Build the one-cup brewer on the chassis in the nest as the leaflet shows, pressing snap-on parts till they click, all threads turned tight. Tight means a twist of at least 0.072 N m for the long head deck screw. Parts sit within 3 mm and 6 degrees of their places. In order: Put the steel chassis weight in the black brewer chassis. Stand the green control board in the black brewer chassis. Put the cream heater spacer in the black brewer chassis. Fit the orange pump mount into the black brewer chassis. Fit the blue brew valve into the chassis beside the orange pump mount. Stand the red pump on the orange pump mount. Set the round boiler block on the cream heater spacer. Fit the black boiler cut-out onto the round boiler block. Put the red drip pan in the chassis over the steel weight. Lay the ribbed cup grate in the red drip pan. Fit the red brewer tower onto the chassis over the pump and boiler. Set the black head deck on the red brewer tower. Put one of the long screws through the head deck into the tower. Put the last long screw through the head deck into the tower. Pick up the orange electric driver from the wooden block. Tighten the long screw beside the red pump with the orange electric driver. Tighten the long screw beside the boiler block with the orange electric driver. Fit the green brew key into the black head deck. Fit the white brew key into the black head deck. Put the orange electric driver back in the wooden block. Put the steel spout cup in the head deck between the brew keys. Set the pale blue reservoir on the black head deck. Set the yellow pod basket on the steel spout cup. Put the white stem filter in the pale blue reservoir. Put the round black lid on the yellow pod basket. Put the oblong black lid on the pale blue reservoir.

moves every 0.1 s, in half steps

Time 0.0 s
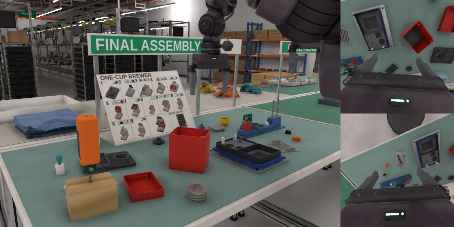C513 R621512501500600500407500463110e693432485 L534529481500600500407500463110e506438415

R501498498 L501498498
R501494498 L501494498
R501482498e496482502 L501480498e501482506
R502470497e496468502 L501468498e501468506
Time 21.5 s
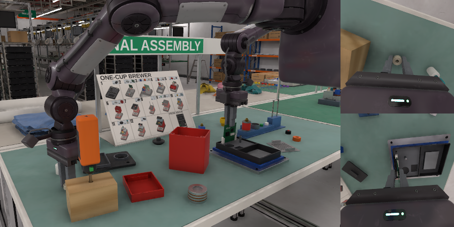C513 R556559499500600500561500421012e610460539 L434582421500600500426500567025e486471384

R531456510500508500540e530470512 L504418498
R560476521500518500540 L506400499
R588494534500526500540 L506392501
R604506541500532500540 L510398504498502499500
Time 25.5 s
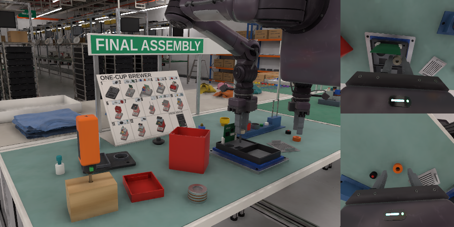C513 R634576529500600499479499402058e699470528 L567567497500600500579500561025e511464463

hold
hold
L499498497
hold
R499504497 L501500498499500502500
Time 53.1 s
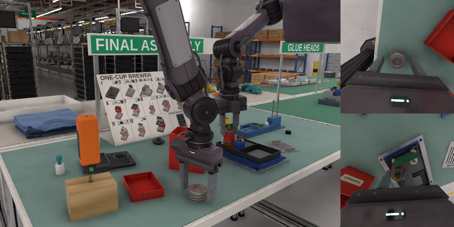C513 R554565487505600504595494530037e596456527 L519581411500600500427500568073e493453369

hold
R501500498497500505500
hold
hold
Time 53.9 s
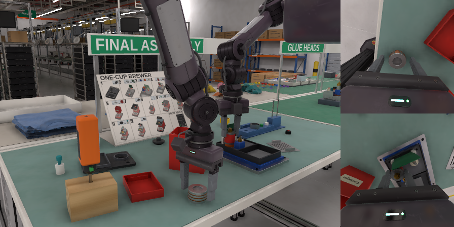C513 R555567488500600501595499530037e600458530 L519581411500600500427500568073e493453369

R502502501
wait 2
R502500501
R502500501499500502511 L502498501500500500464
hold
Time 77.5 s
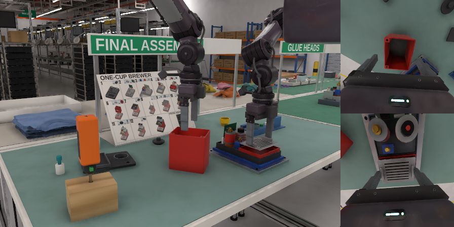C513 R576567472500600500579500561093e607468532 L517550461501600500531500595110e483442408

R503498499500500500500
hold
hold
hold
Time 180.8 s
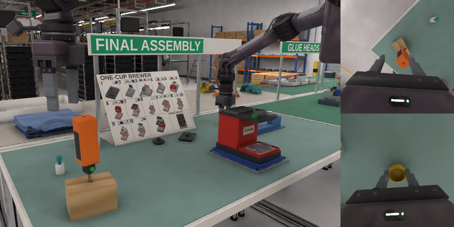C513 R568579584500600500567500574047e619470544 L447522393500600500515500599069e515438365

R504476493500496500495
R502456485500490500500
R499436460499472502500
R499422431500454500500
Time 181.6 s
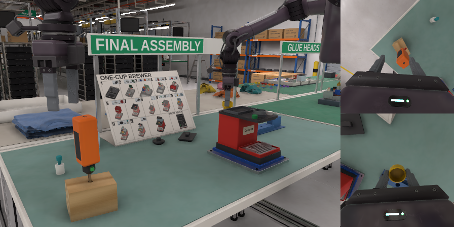C513 R566553561500600501519499598047e632448550 L447522393500600500515500599069e515438365

R494420419498444499500e498446492
R495420417498444499500
R495422417500442500500
R496430424500446500500
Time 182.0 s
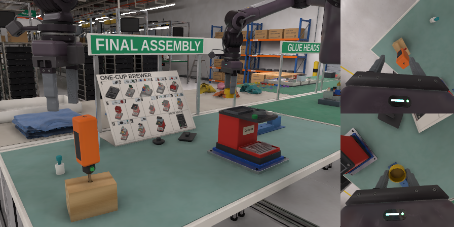C513 R564535543500600501475499597047e634437548 L447522393500600500515500599069e515439365

R498466454498468499500
R501502484
hold
R502504504
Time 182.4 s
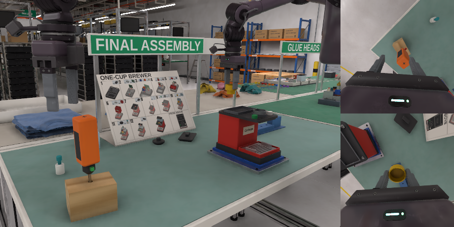C513 R564532537500600500461500592047e632435547 L446522393500600500515500599069e515439365

hold
hold
R504498498
hold
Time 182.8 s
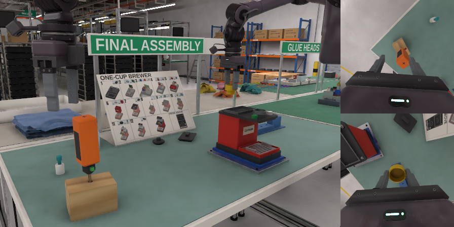C513 R564532537500600500461500592047e632435547 L447522393500600500515500599069e515439365

hold
hold
R503500499
hold
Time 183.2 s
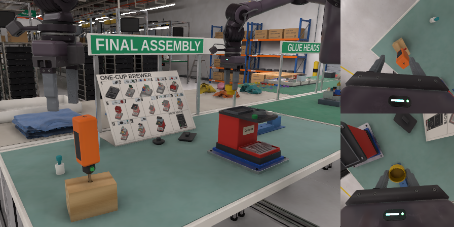C513 R564532537500600500461500592047e632435547 L447522393500600500515500599069e515439365

hold
hold
B500502497
B501506489
B502513478
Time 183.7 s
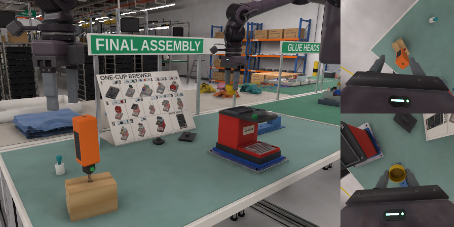C513 R565532537500600500463500593047e633435547 L446522395500600500516500599069e513439365

B502520467
B503527457
B505532447
B506536439
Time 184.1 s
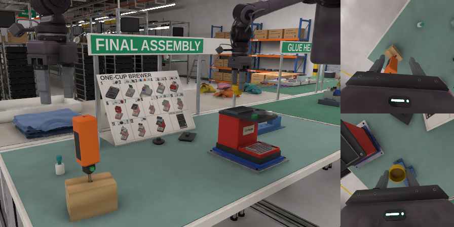C513 R572532537500600500475500597047e641435538 L436522411500600500529500596069e499439374

B506540433
B507543428
B508545425
B508545424
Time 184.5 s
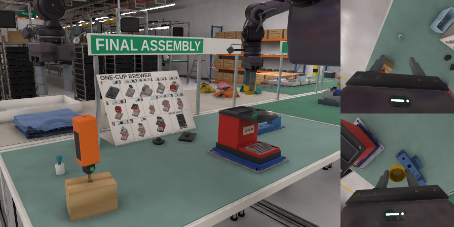C513 R584532535500600500497500600047e652435520 L423522442500600500549500587069e477439392

B507544425
B507543427
B507541431
B506538436
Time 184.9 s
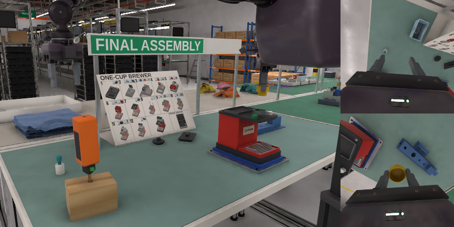C513 R596532530500600500519500598047e659435501 L418522476500600500568500574069e459439415

B505534443
B504528453
B503522463
B502516473
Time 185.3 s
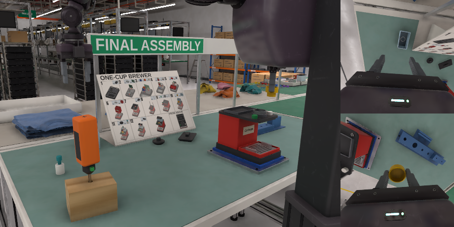C513 R602532526500600500534500594047e661435487 L419522499500600500578500563069e450439432

B501510483
hold
hold
L507526500 B500500500
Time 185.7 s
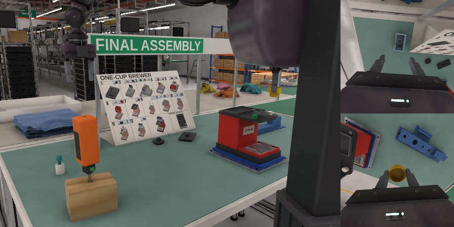C513 R604532524500600500537500593047e661435484 L420522503500600500580500560069e449439435

L508560505500502500500
L506590509
L508602510500502500500
L508586505
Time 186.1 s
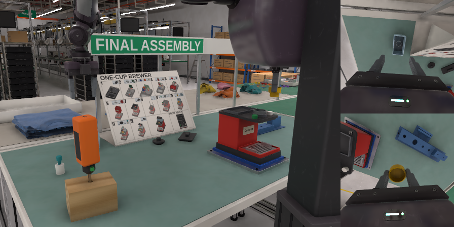C513 R604532525500600500537500593047e661435484 L421540505500600500581500559069e450446440

L507558500
L506536499e505532515
L504522498e506528513
L503510495
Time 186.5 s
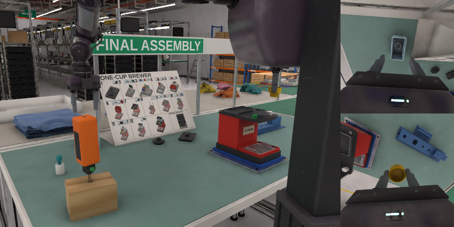C513 R604532524500600500537500593047e661435484 L422551506500600500581500559069e450453442

hold
hold
hold
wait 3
L504496498
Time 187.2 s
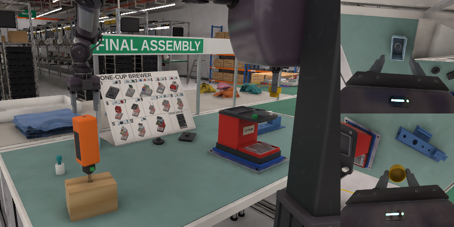C513 R604532524500600500537500593047e661435484 L422551506500600500581500559069e450453442

hold
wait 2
L504498500500502500500
L507506504
L505532503
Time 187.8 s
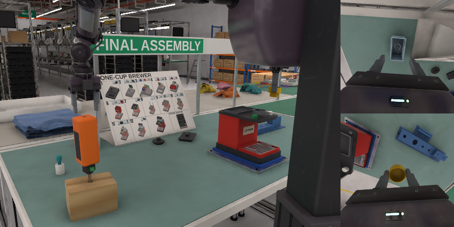C513 R604532524500600500537500593047e661435484 L422552507500600500581500558069e451453443

L503558499
L502570497
L502570497
L504556498
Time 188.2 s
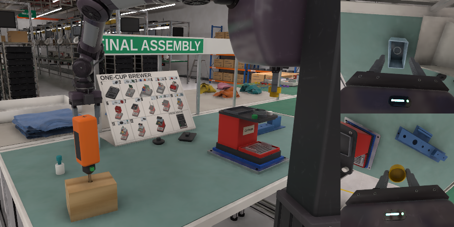C513 R604532524500600500537500593047e661435484 L422566507500600500581500558069e454462447

L505540496
L503526495
L502516497502500501484
hold
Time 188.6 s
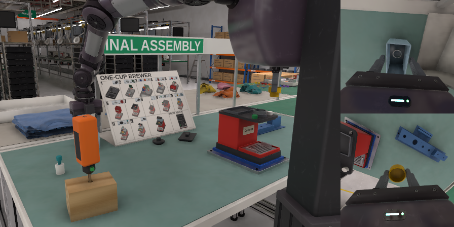C513 R604532524500600500537500593047e661435484 L422574507500600500581500558069e456467449

hold
hold
hold
hold
L502492497500500500494
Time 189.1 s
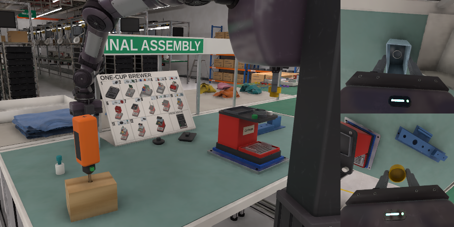C513 R604532524500600500537500593047e661435484 L422574507500600500581500558057e456467449

L502474497
L505450496
L505428496
L503414495
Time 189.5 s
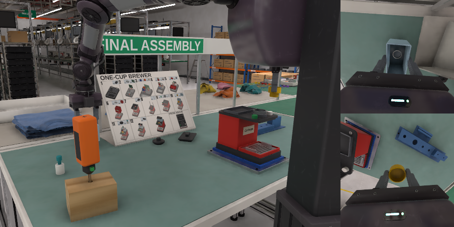C513 R604532524500600500537500593047e661435484 L422565507500600500581500558057e453461446

L502408497
L505408496
L508414498
L509416496497502501500
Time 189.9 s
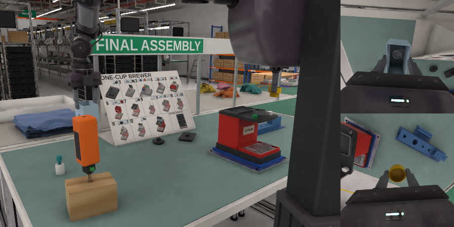C513 R604532524500600500537500593047e661435484 L423545507500600501581500558057e450451441

L512398496497504501500
L520382494500506500500e502446489
L546394491500514500500
L577420487500522500500
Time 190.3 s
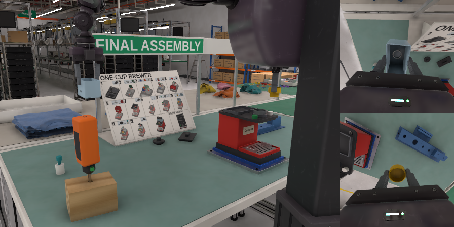C513 R604532524500600500537500593047e661435484 L428522506500600500585500553057e449440436

L604460485500530500500e495478478
L621492484498538499500e500478488
L631508483498540499500e504484498
L634510482500540500500e506492509
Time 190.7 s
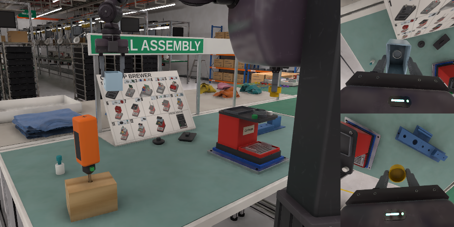C513 R604532524500600500537500593047e661435484 L453518503499600500596501528057e448436430

L634510482498540499500e508494517
L634508482499540497500e516492531
L634510482499540497500e521490539
L634510482501542498500e529488549
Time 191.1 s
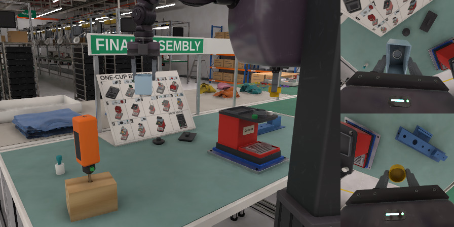C513 R604532524500600500537500593047e660435484 L481520499499600500600501498057e450434435

L633510484501542498500e538488557
L634510482498540499500e545486564
L632508481498540499500
L632508481501540498500
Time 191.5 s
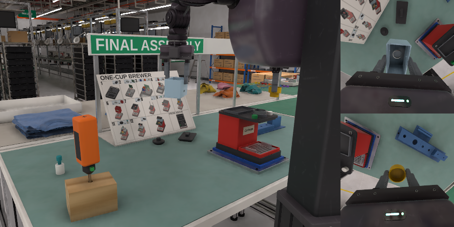C513 R604532524500600500537500593047e660435484 L510522496499600500594501467057e459431448

L630510480501540498500
L629508482500540500500
L629508482498540499500e595490567
L629508482499540497500
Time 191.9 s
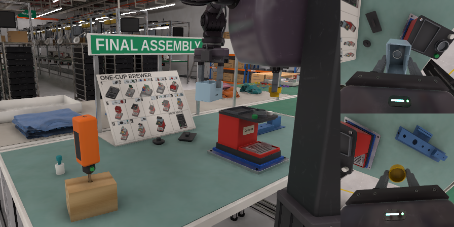C513 R604532524500600500537500593047e660435484 L539525493499600499580500439057e477429463

L627510483501540498500
L617514483500538500500
L573518489500524500500
L523518493
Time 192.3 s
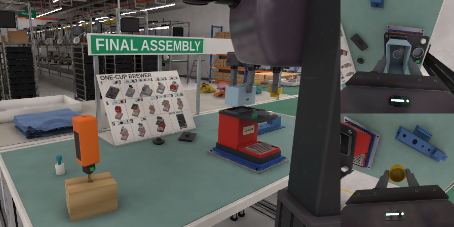C513 R605532524500600500537500593047e660435484 L563528490499600500561500421057e498430472

L498512496
hold
hold
hold
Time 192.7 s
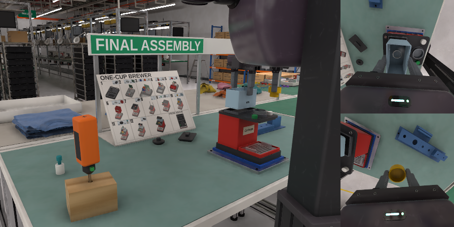C513 R604532524500600500537500593047e660435484 L563530490500600500561500421057e498432473

hold
hold
L496498500
L491500499
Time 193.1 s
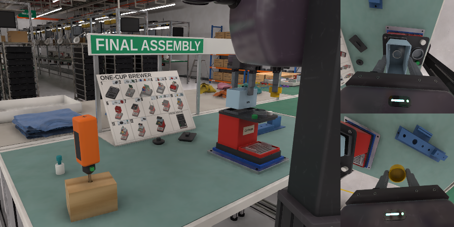C513 R605532524500600500537500593047e661435484 L563530490499600500561500421057e498431473

hold
hold
hold
L504500500501500498500
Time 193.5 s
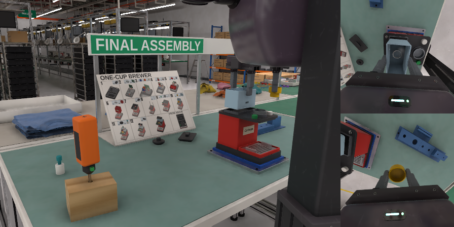C513 R604532524500600500537500593047e661435484 L563530490499600500561500421057e497432473

L506502501
L502506501495500497500
L498508499488500497500
L497508498
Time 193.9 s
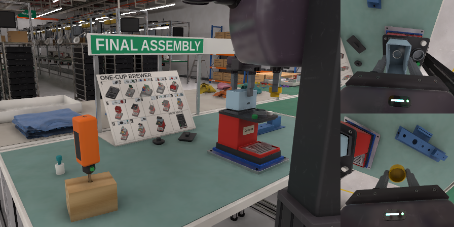C513 R605532524500600500537500593047e661435484 L564531491501600497561497421057e497433473

L497508498
L500504504
L499502509
L500506507508500503500
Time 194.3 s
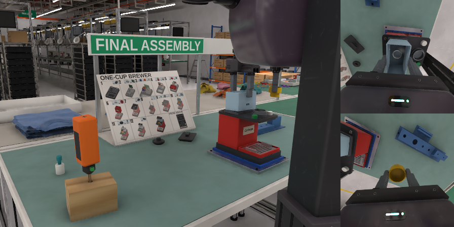C513 R604532524500600500537500593047e660435484 L563532491501600494561494421057e498434474

L503508502513500501500
L502504501512500500500
hold
hold
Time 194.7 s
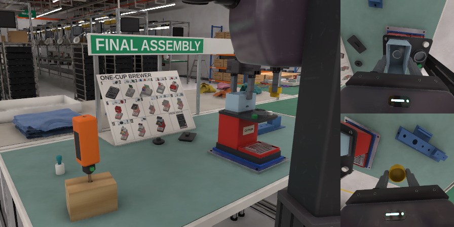C513 R604532524500600500537500593047e660435484 L563534491500600499562499421057e499434474

L501502498
L501506494
L501506494
hold
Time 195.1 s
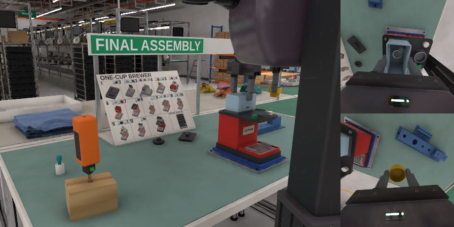C513 R604532525500600500537500593047e660435484 L564534491500600500562500421057e498434474

hold
L499500497
L499500497501500498511
hold
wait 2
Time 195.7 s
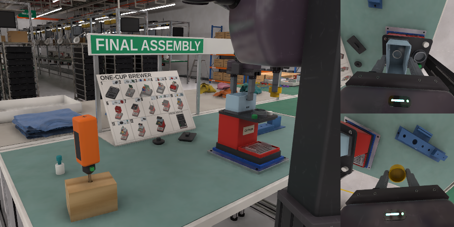C513 R605532524500600500537500593047e661435484 L564535491500600500562500421067e498434474

hold
hold
L498492496
L498462496
L493436496500500500474
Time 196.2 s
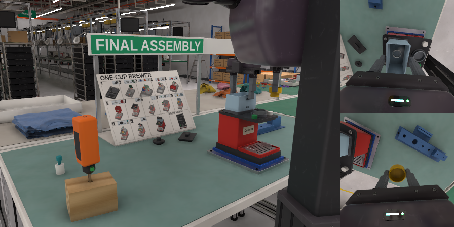C513 R605532525500600500537500593047e661435484 L564531491501600500562500421068e497433473

L468448487500498500500
R495496492 L438474478500494500500e443482474
R480486471 L408490470500490500500e422488463
R466472445 L389496466499488502500
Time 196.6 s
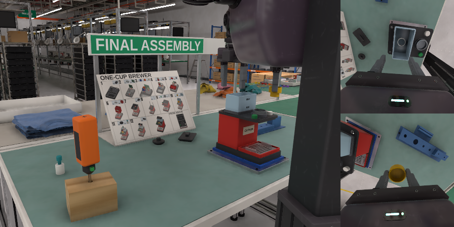C513 R604532523500600500537500593047e661434484 L555524488501600500564500423065e484428467

R452460418 L382512462500488500500
R442452400e488474497 L385528461500490500500
R438452395e476456497 L388534460499490502500
R440456396e465456499 L389534463499488502500
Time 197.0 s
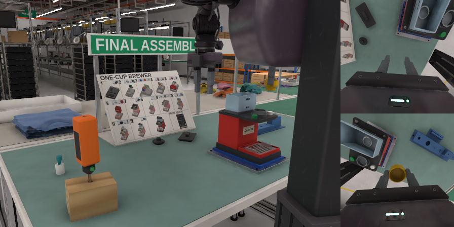C513 R591522502500600501537499593047e659428482 L526529479501600500571500430042e463432452

R441476395e457476508 L387534465500488500500
R442506397500502500500e444496522 L387534465502488501500
R447546408e434518534 L389534463502488501500
R457572426e432536537 L390536464499488502500
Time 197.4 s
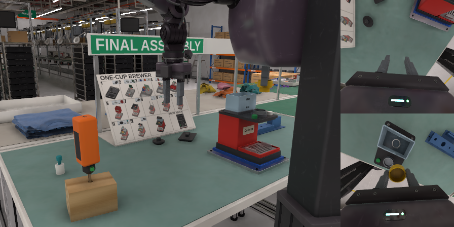C513 R579523481500600501538499593047e647426487 L501537471501600501577500437042e446440429

R477560457e454534525 L391536467499488502500
R495534485499500502500e484520511 L392534465500488500500e473564384
R504514498 L393532464500488500500e485562389
L390534462501488503500
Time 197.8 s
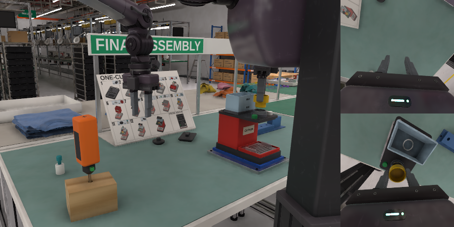C513 R575532475500600500538500593047e640431490 L476545464502600500583499444042e440454403

L389534463501488503500
Re497500501 L389534463499488502500e509514437
L389534466499490502500
L390534464499490502500
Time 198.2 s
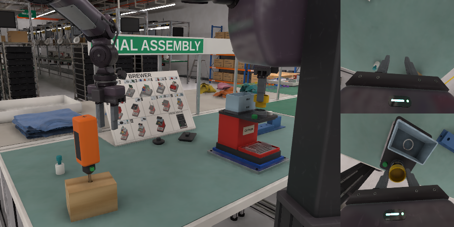C513 R575532475500600500538500593047e640431490 L451553455501600500587499452042e442458387

L391532467502488501500
L392532465502488501500
L395534465502488501500
L406534469501490503500
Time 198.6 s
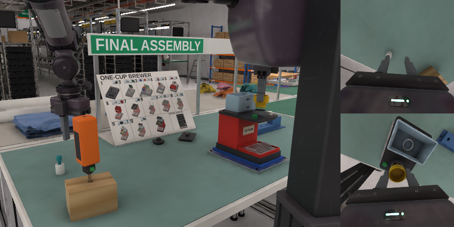C513 R575532475500600500538500593047e640431490 L426561448501600500592499460042e443458384

L443528481499494502500
L483520494
L500510500
hold
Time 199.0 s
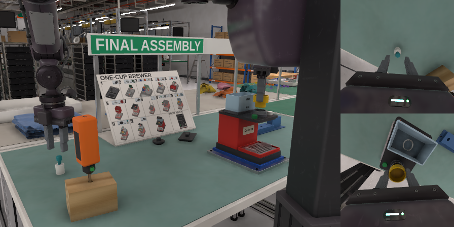C513 R575532475500600500538500593047e641431490 L418566446501600500593499462042e442458387

hold
L504498498
hold
hold
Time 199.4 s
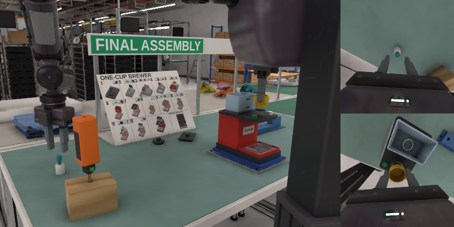C513 R575532475500600500538500593047e640431490 L418566446500600500593500462042e442458387

L506498499
R503498499 L507496500
hold
hold
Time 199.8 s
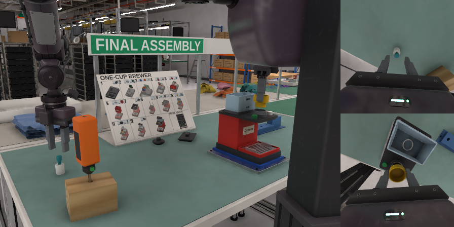C513 R575532475500600500538500593047e641431490 L419566446500600500593500462042e442458387

hold
R501506498507500507500 L500520500502500501500
R498512499514500511500 L500540500
R499512497 L501536498
